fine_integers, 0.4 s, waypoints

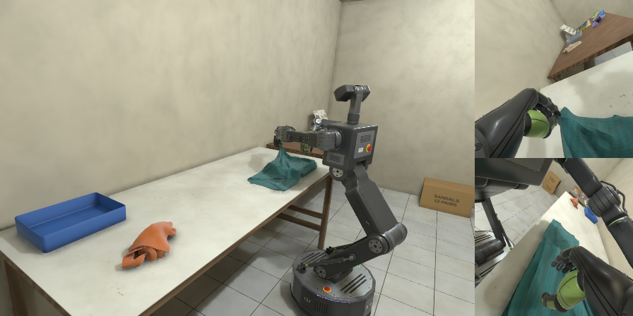R 384 -134 955, 0 2 -100, -23 97 2, 54, tips 15 12 124, 21 82 125, 4 82 125, -13 82 122, -28 84 110. L 675 -157 921, 21 -20 -96, -68 68 -29, 0, tips 14 -51 120, 23 -59 126, 4 -51 123, -13 -50 122, -28 -52 110. Base. Camera -804 1565 1438, 73 -63 -27, -64 -76 5
38412,-13402,95489,-3585,31149,334,5429,1505,1230,12389,2115,8155,12505,393,8165,12529,-1271,8212,12173,-2778,8401,10951,67509,-15658,92081,-11448,27729,-4033,0,1423,-5126,11978,2325,-5896,12620,438,-5053,12280,-1250,-5027,12187,-2754,-5200,10956,0,0,0

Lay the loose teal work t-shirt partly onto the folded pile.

38413,-13401,95487,-3584,31151,335,5454,1512,1206,12388,2111,8174,12506,397,8180,12530,-1267,8231,12175,-2767,8398,10952,57432,-18827,86390,-9121,29756,-1049,0,1934,-7018,10895,1969,-3862,11710,441,-4656,12075,-1251,-5065,12188,-2741,-5244,10957,-10,-8,0
